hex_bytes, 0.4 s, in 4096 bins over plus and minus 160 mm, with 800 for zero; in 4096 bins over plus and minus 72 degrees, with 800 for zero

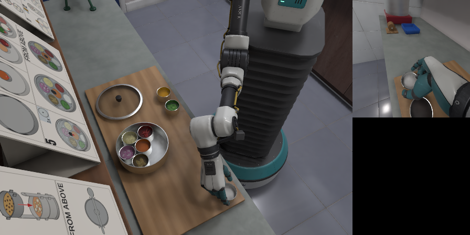R 147 828 323, 46 88 -10, -21 0 -98, 44, tips 15 7 124, 15 87 125, 6 44 74, -10 40 66, -21 39 60. Base. Camera 886, -2 80 59, 100 2 0

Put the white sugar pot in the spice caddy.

7D58008558008008008B4800800800800800800800800800800800800800800800800800800
